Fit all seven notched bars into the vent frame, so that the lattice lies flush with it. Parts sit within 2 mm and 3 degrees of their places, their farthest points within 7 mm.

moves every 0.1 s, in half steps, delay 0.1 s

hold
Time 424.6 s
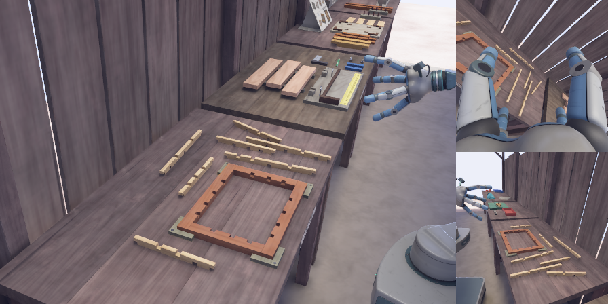C530 R617622560413533537540502592160t500407658i593500658m500593658r407500658e687598475

Ri503500499r497500499
Ri511500495r489500495
Ri518500490r482500490
Ri521500487r479500487
hold
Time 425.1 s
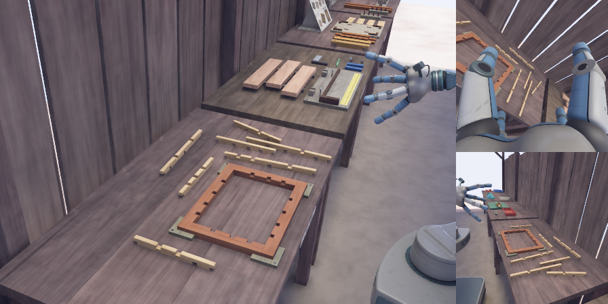C530 R617622560413533537540502592160t500407658i606500651m500593658r394500651e687598475

Ri512500491r488500491
Ri509500493r491500493
Ri507500494r493500494
Rt500501500m500499500
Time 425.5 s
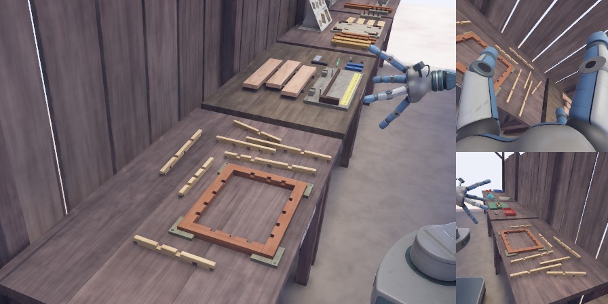C530 R617622560413533537540502592160t500407658i622500640m500593658r378500640e687598475

R494502496500500498500t500512500m500488500
R487508487500498496500
R469516471500496492500t500511499m500489499
R452526454500492488500t500511499m500490499
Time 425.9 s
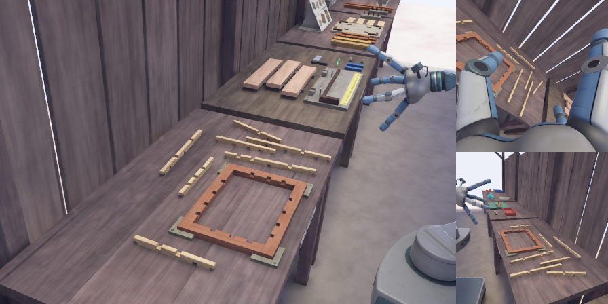C530 R614623557413535536538501592143t500419658i624500638m500581658r376500638e687598472

R435534437501490484500t500512500m500489500
R423540427501488482500t500512500m500488500
R417542420501486480500t500513500m500488500
R417544420501486480500t500512500m500488500
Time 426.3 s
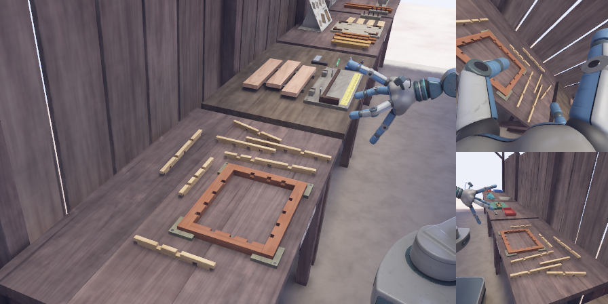C530 R598632543416546529530496595114t500435657i624500638m500568658r376500638e691602468

R417544420499486480500t500512500m500488500e557518564
R419544423499486480500t500512500m500488500e546510604
R419544423499484480500t500512500m500488500e513500623
R415544422501484482500t500512500m500488500e471488621
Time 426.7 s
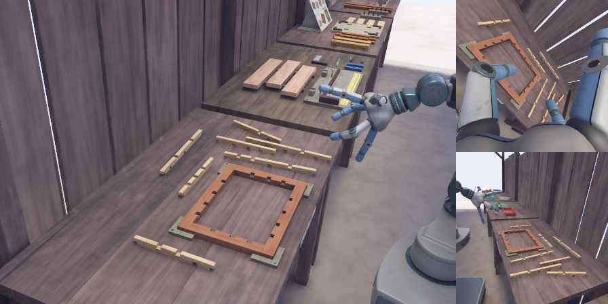C530 R583640528420556520520493598087t500449657i624500638m500555658r376500638e700604480

R415544420501484484500t500512500m500488500
R417544420499484484500t500512500m500488500
R415544422499484484500t500512500m500488500
R415544422499482484500t500512500m500487500
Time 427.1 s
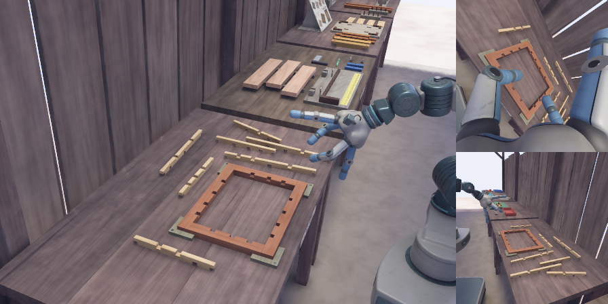C530 R563651509426567509505492600054t500466658i624500638m500539658r376500638e683600504

R415544420499480486500t500505500m500487500
R417544422498480488500t500505500m500489500
R415544422497480488500t500505499i499500501m500495498r501500501
R415544420497480488500t500512496i495500504m500487494r505500504
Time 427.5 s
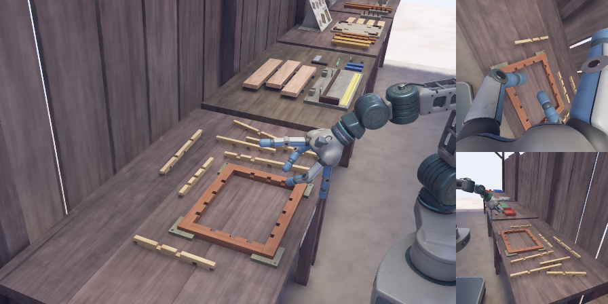C530 R545661492434575498490494599032t500475657i624500638m500526657r376500638e658598506

R421542427496482490500t500503499i499500501m500494498r501500501
R431536435496484492500t500504498i496500504m500490497r504500504
R448526452496486494500t500497501i502500499m500504502r498500498
R465518471496492496500t500495502i502500498m500506503
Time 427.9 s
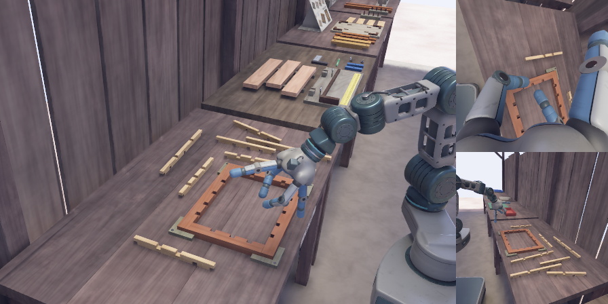C530 R531669477440579489478497597018t500480655i621500641m500518654r379500641e637599503

R483508485498496498500
R494502494
hold
hold
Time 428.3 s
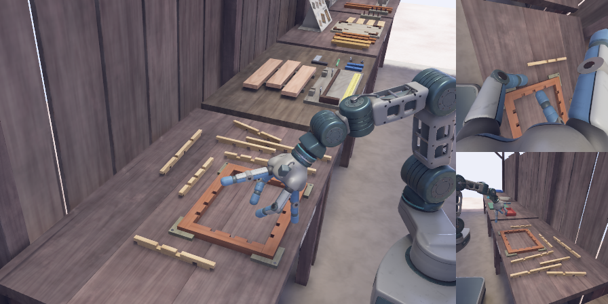C530 R529670475441580487476498597029t500475657i624500639m500524657r376500639e634599502

hold
hold
B501500496
B505500487
B511500474
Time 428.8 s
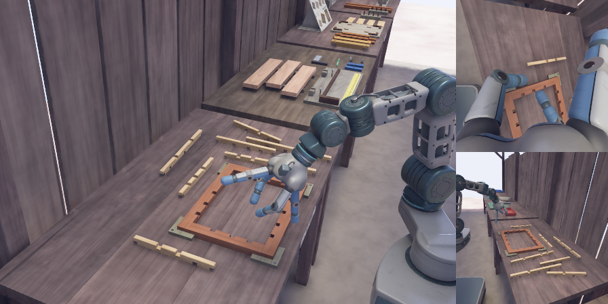C530 R528670477441580488477498597030t500475657i624500638m500524657r376500639e634599503

R498500504 B516499460
B520499448
R500500504 B524499440
B527498434
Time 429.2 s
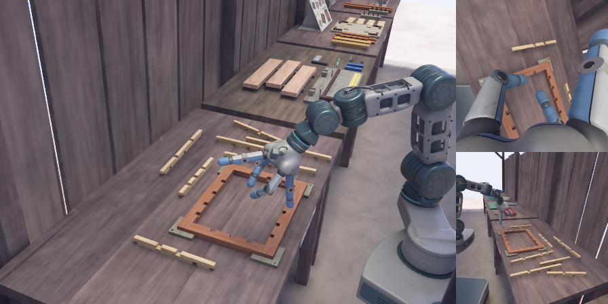C530 R527670502440580497492498600030t500475657i624500638m500524657r376500639e635599512

B530498428
R502500502 B531498425
B531498425
B530498426
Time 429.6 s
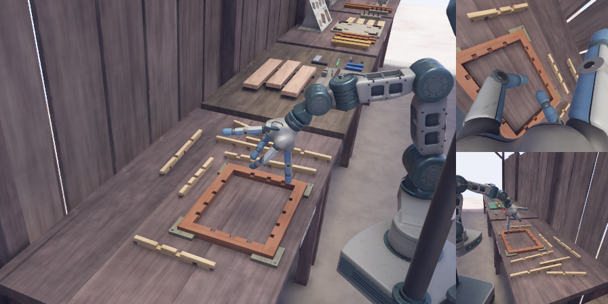C530 R531670541441580510514498599030t500475657i624500638m500524657r376500639e639599526

B528498431
B526498437
B523499445
R500500498 B519499456
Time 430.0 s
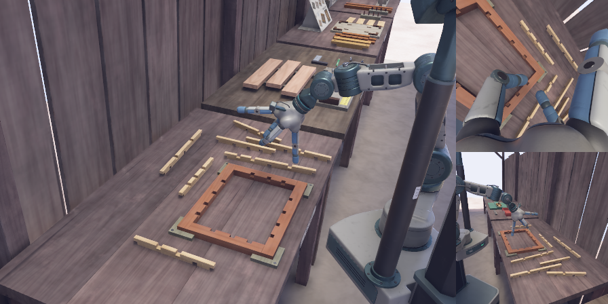C530 R542670573444580521533498594030t500475657i624500638m500524657r376500639e645599537

B514499467
B508499479
R498498498
R498498496 B501500505
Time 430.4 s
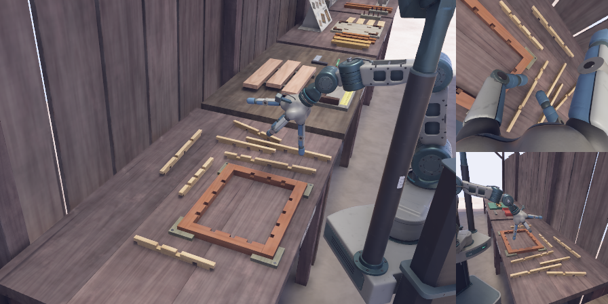C530 R547670583445580525540498592030t500475657i624500638m500524657r376500639e648599540

B503500516
B505500529
R498502500 B507500540
B509500551
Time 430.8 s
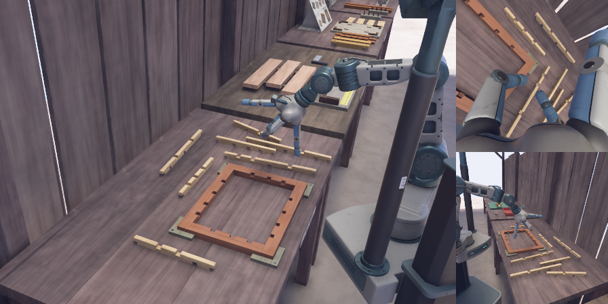C530 R540670577444580521533498594030t500475657i624500638m500524657r376500639e643599543

R498500498 B511500559
B512500566
B513500572
B513501577
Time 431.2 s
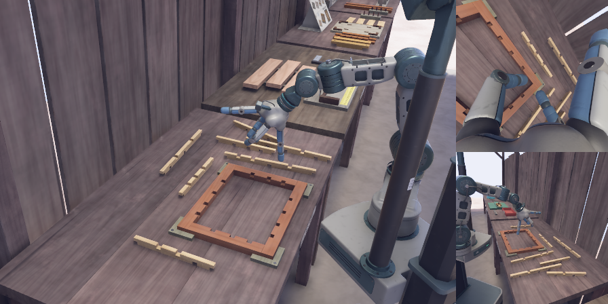C530 R523670561441580510514498599030t500475657i624500638m500524657r376500639e631599547

R498500500500498500500 B514501580
B514501580
B514501578
B513501575
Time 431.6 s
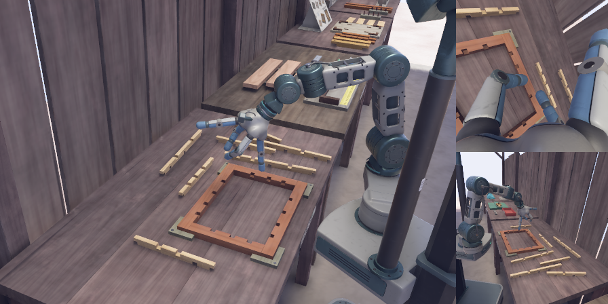C530 R508670540440580497493498600030t500475657i624500638m500524657r376500639e619599549

B513501570
B512501563
B510500555
R502500502 B508500545
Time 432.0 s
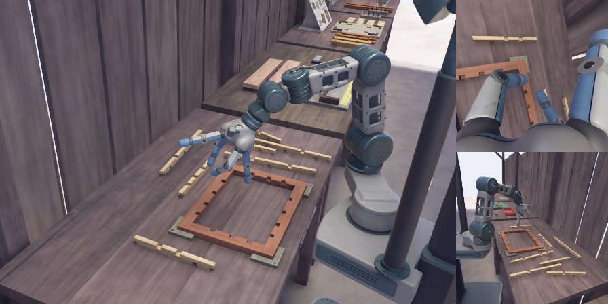C530 R497670515442580484471498596030t500475657i624500638m500524657r376500639e602599547

B506500534
B504500522
B502500510
R500500502500502502500
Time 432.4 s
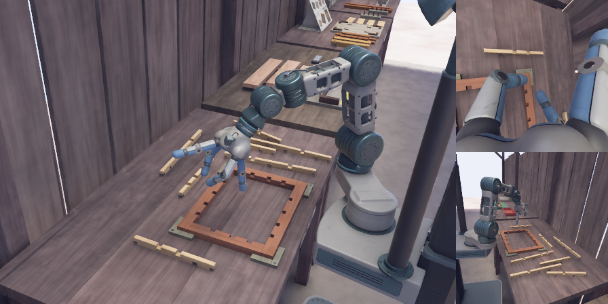C530 R496670506443580480464498593030t500475657i624500638m500524657r376500639e597599546

hold
R500500500500500500500
hold
hold
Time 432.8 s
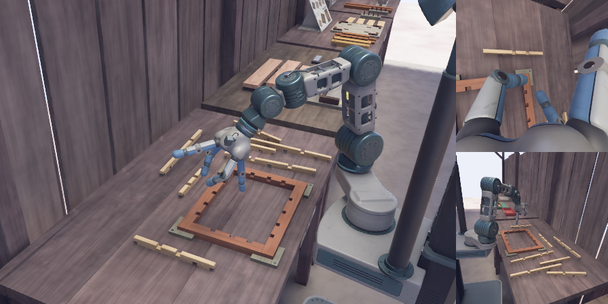C530 R495670507443580480464498593030t500475657i624500638m500524657r376500639e597599546

hold
B501500500
B505500500
B508500500
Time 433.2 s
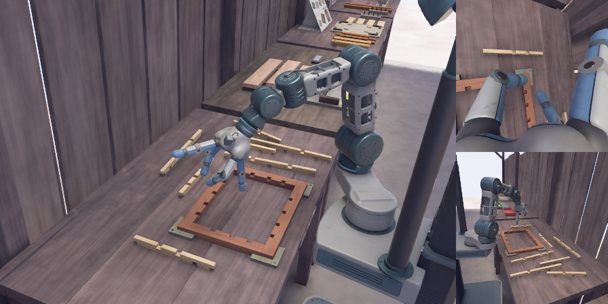C530 R495670507443580480465498593030t500475657i624500638m500524657r376500639e597599547

hold
hold
hold
hold
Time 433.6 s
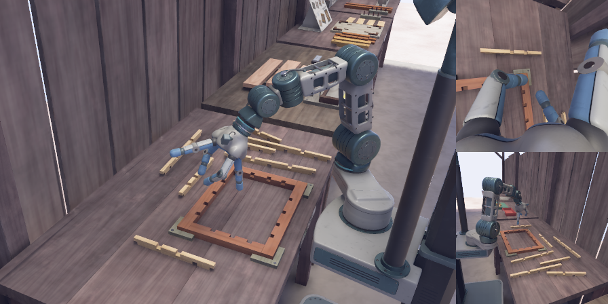C530 R494670508443580480464498593030t500475657i624500638m500524657r376500639e595599547

hold
hold
R497508514504496498500
R495518532508492494500
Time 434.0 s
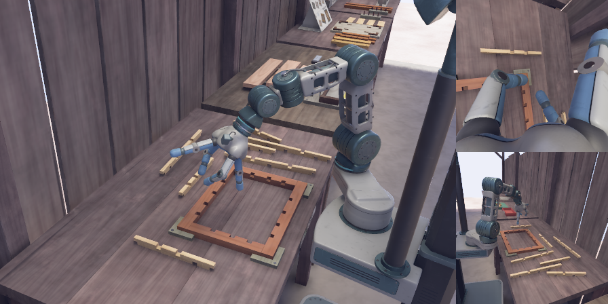C530 R493671509443580480463497593030t500475657i624500638m500524657r376500639e595600547

R489530562514484489500
R484538585523476483500
R479534611527468477500
R479526623529462475500
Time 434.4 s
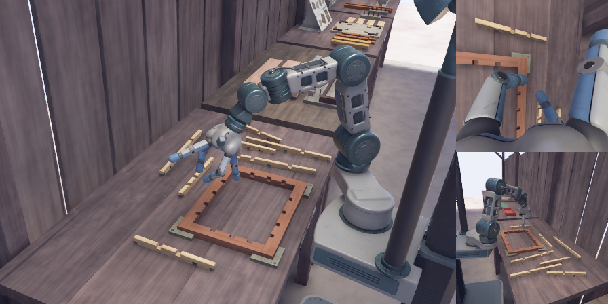C530 R491678526456589485448489585030t500475657i624500638m500524657r376500638e588601550

R479518631527460473500
R479518631525460471500
R477534631523460471500
R477554629521458471500
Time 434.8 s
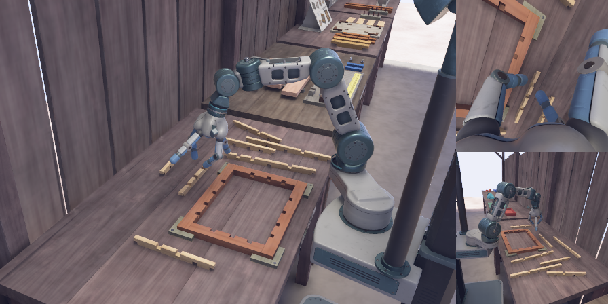C530 R487683554479597492423489563030t500475657i624500638m500524657r376500638e572607556

R479572617517462473500
R482582599515468475500e419562525
R487580570511478482500e437556517
R490572542506486490500e458542510
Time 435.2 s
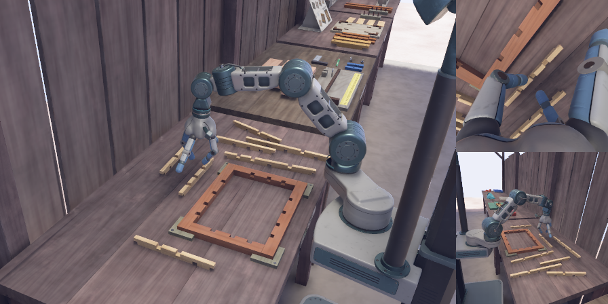C530 R484699576498600498409499541030t500475657i624500638m500524657r376500638e555619562

R495552518504494496500e478524503
R498534504
R500516500
hold
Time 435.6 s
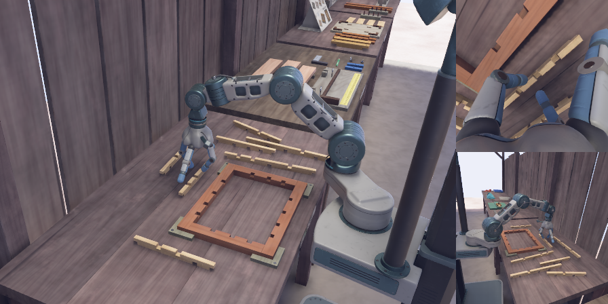C530 R484707578500600500408500539030t500475657i624500638m500524657r376500638e551623563

hold
hold
R500518498t500505500m500496500
R500538496
R500540498t500505500m500496500
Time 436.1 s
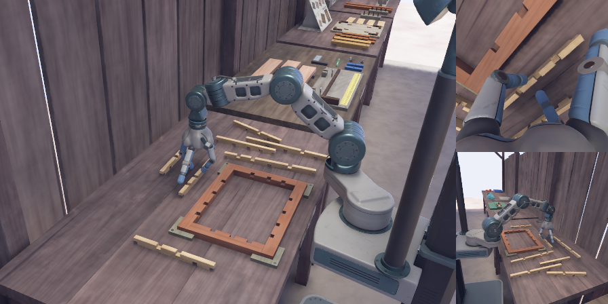C530 R484708578500600500408500539028t500476657i624500638m500523657r376500638e551623563

R500528500t500505500m500496500
R502516500t500505500m500496500
R500510500500498500500t500505500m500495500
Rt500505500m500495500
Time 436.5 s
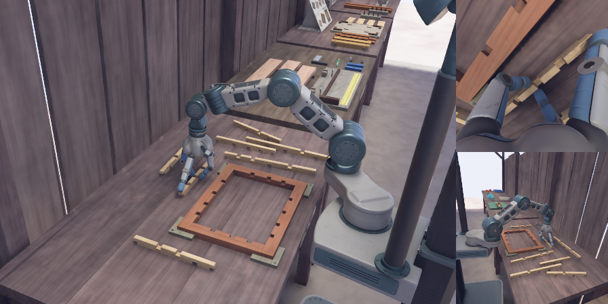C530 R484715578500600500408500539015t500484657i624500638m500518657r376500638e550625563

R500498500t500505500m500495500
R500490500t500504498m500494497
R500480500t500511493i497500502m500482490r503500503
R502462498500498500500t500518488i494500505m500472481r507500506
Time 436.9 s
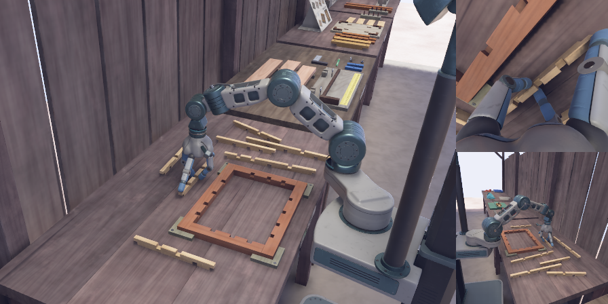C530 R484714578500600500408500538010t500487658i624500638m500516658r376500638e550624563

R506448494500494500500t500519487i493500506m500471479
R521442483500480500500t500519488m500470479r507500506
R535448467500464500500m500470480
R556464450500444500500
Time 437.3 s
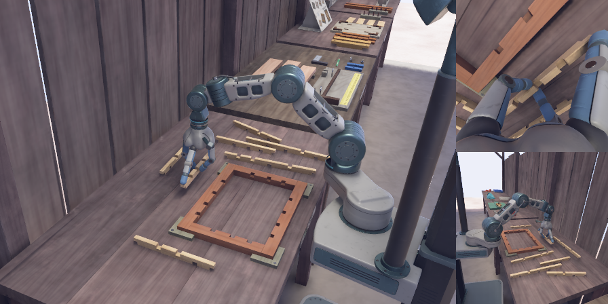C530 R487704575500600500404500529008t500488656i622500640m500514657r378500640e556618561

R571480437500428500500r508500506
R579492429498418500500
R581496425498416500500e577470477
R583500425500416500500
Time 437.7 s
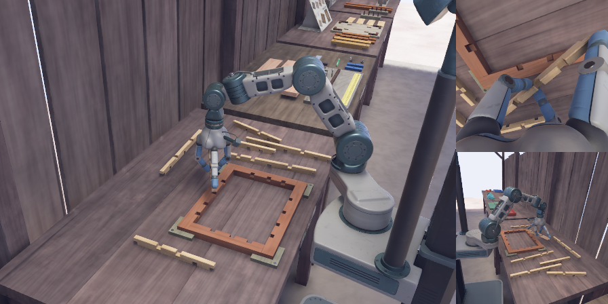C530 R501700562499600500403499476008t500488656i622500640m500514657r378500640e572610556

R583500425500416498500
R581500427498416498500
R575500433498420498500
R562500445500436500500
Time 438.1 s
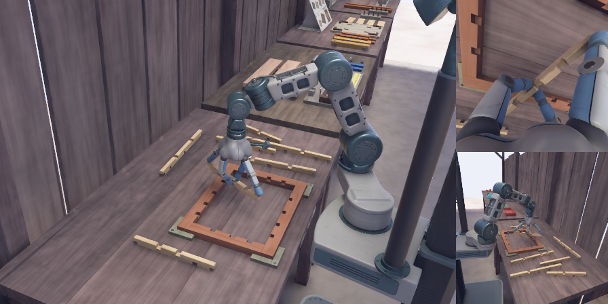C530 R517700548499600499430499429008t500488656i622500640m500514657r378500640e583605552

R546502458500452500500
R525510475498472500500
R512518491498488498500
R504526498
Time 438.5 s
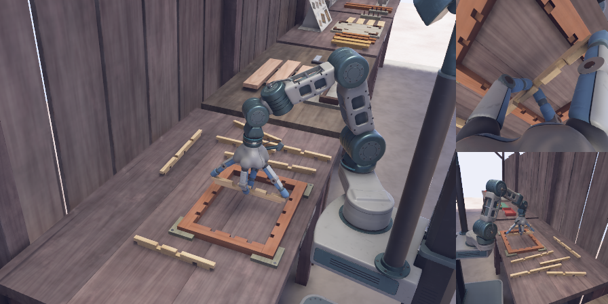C530 R527701539499600499460499408008t500488656i622500640m500514657r378500640e591602550

R500532500
R498526500
R500516500
R500506500
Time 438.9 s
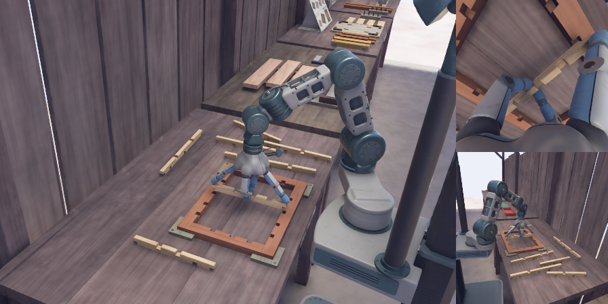C530 R527707538500600499461499408008t500488656i622500640m500514657r378500640e588604549

hold
R500500500
hold
R500500500
R500502502
R500506502498498502500
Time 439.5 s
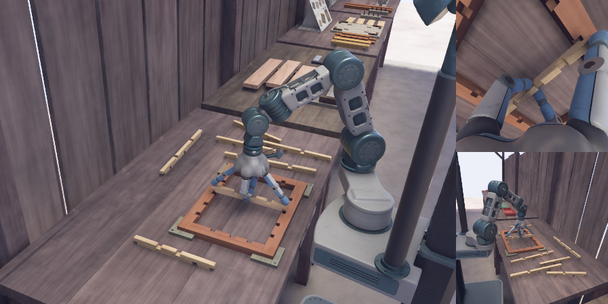C530 R527708539500600499461498408008t500488656i622500640m500514657r378500640e588604549

R500508502
R500510502
R500510500t500518490m500470479r507500505
R500510500
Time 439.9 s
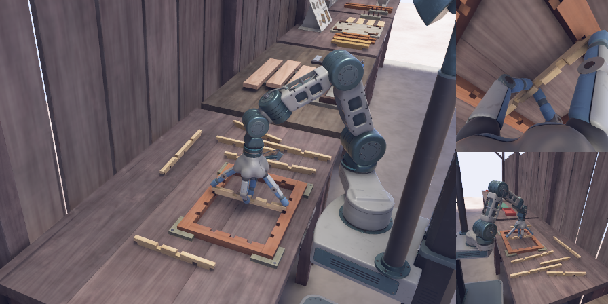C530 R527710539499600498462497407008t500488656i622500640m500514657r378500640e587604550

R500510500
R500510500
R500510500
R500508500
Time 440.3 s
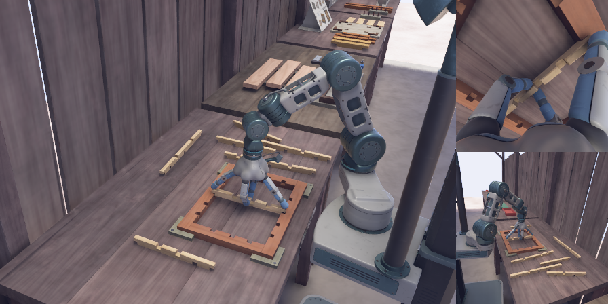C530 R527712539499600498462497407008t500488657i622500640m500514657r379500640e586605549

R500510500
R500510500
hold
hold
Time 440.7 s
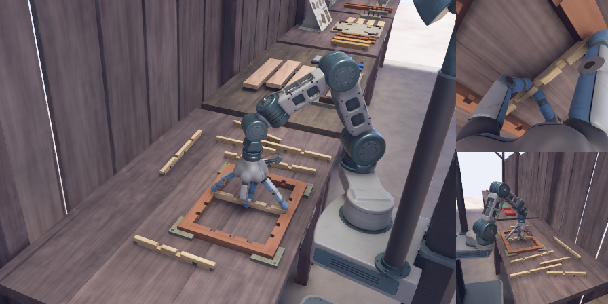C530 R527713539500600497462497407008t500488657i623500639m500514657r380500641e585605549

R500506500
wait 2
R498504500500502502500
R498504498500504502500
R496504498
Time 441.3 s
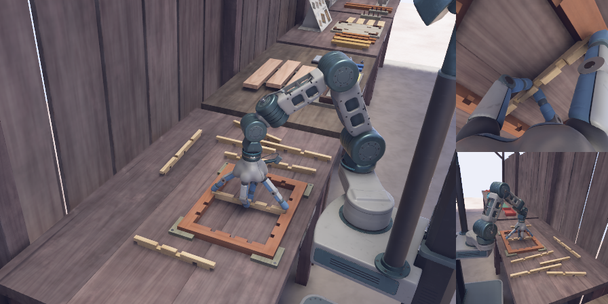C530 R527713539501600497462497408008t500488657i623500639m500514657r380500641e584605550

R498502498502504502500
R498502498502502502500
R498504498502500504500
R500508500
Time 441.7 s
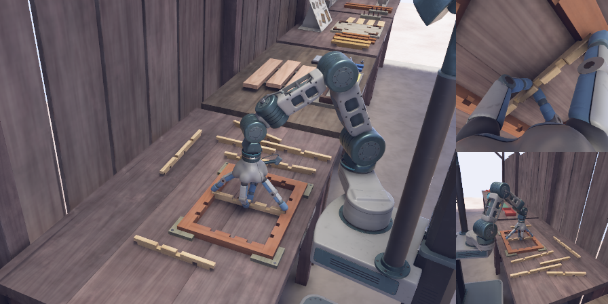C530 R527714539500600498461498408008t500487657i622500640m500514657r379500640e584605549

R502510502500498502500
R502512502
R502512502
R502514502e498510498
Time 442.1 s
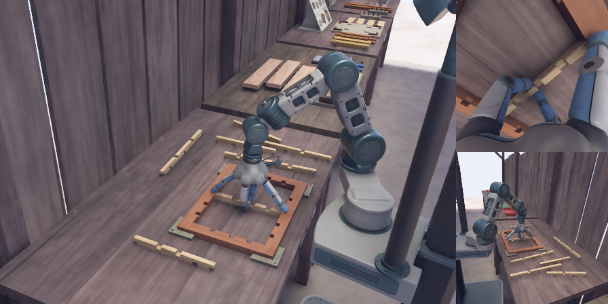C530 R527715539498600498462497408008t500488657i622500640m500514657r379500640e584606549

R502516502
hold
Rt500519488m500471480r507500505
hold
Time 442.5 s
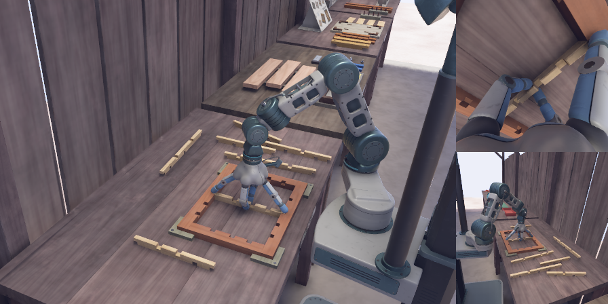C530 R527716539499600497462497408008t500488657i623500639m500514657r379500640e584606549

hold
R502508502t500510495i497500503m500484492r503500503
R502500502t500500501i499500500m500499500r500500501
R502500502t500498500m500502500r500500501
R502498502t500496499m500504499r500500499
